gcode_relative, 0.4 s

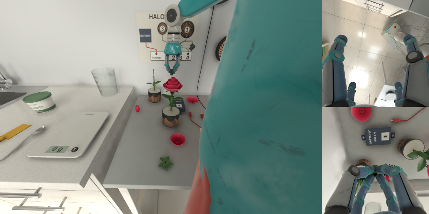R 359 -592 1068, 0 0 -100, 33 94 0, 10, tips 0 -12 123, 11 0 123, 0 11 123, -12 0 123. L 412 214 1366, 0 0 -100, 0 -100 0, 126, tips 0 73 123, 73 0 123, 0 -73 123, -73 0 123. Base. Head -59 34. Camera 121 -76 1225, 42 -71 -57, -86 -51 0

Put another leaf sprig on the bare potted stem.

T1 G91 G1 X88.1 Y-5.5 Z25.1 A0.1 B0.1 C1.8 S0.0
